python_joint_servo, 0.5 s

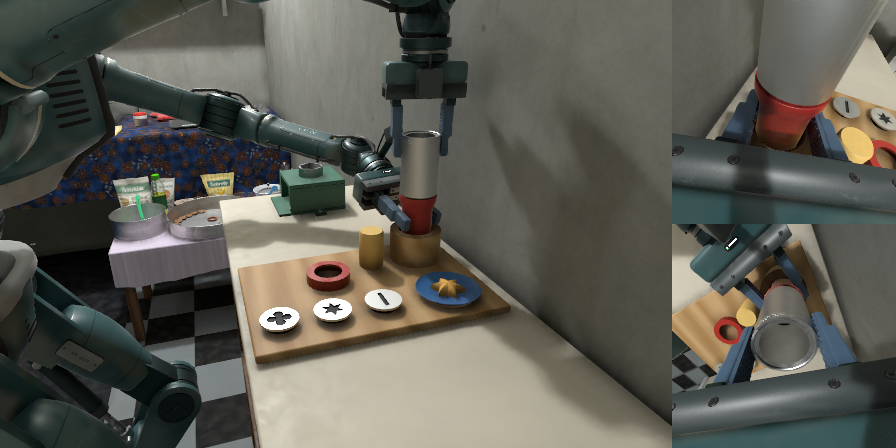R joints 113 12 -121 57 -56 82 -38, 587 -114 192, 0 0 -100, 96 -27 -1, 57. L joints 66 11 -82 54 -32 38 -88, 587 -119 81, 13 -96 -26, -99 -13 0, 47. Torso joints 344. Base. Camera 265 -712 352, 28 88 -39, 95 -31 -3
right.servo_j([1.972, 0.210, -2.119, 0.991, -0.983, 1.437, -0.665])
right.gripper.move(0.057)
left.servo_j([1.160, 0.186, -1.429, 0.935, -0.550, 0.668, -1.542])
left.gripper.move(0.047)
torso.move(0.344)
base.move(0.000, 0.000, 0.000)

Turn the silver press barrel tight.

right.servo_j([1.931, 0.230, -2.025, 0.990, -1.073, 1.482, -1.502])
right.gripper.move(0.063)
left.servo_j([1.157, 0.184, -1.425, 0.930, -0.548, 0.669, -1.545])
left.gripper.move(0.039)
